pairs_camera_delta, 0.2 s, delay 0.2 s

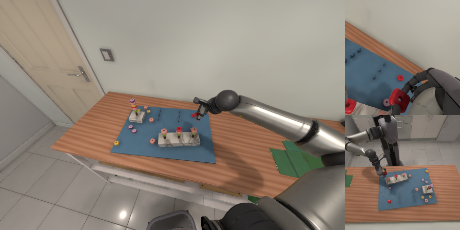R 120 4 561, -39 65 65, 23 -61 76, 13, tips 15 21 91, 15 56 91, 6 37 53, -8 36 48. Base. Camera 636, 0 -70 -72

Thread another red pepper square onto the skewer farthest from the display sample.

position x=+2 y=+11 z=+11 grip=-13 thumb thumb_x=+2 thumb_y=+17 thumb_z=-8 index index_x=+3 index_y=-16 index_z=-8 middle middle_x=+0 middle_y=+0 middle_z=+0 ring ring_x=+0 ring_y=+1 ring_z=-1 | base forward=+0 left=+0 turn_left=+0.0
